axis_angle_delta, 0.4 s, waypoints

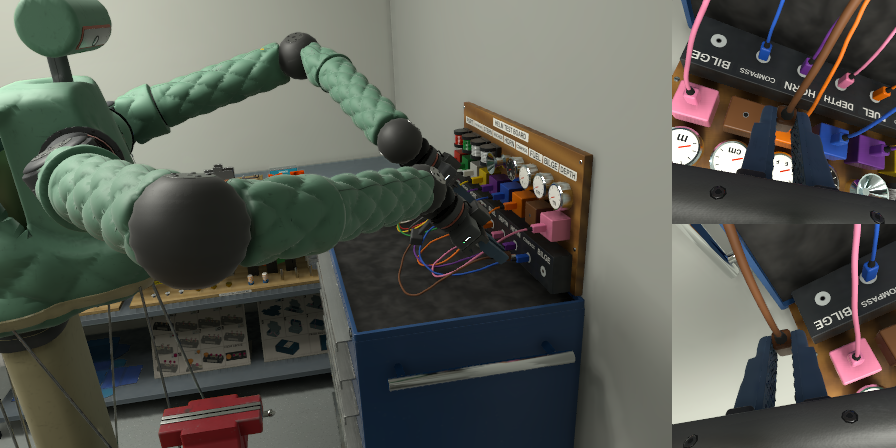R 802 -461 134, 70 -6 -71, 27 94 19, 14. L 826 -309 183, 69 -7 -72, 4 100 -5, 14. Camera 292 -1282 587, 22 90 -37, 96 -28 -10

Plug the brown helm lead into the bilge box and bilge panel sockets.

right position: 5.3 2.2 -6.2; rotation: 0.12 -0.03 0.99 6.3; gripper: 0.0
left position: 4.4 -3.4 -2.3; rotation: -0.09 0.03 -1.00 6.8; gripper: 0.0
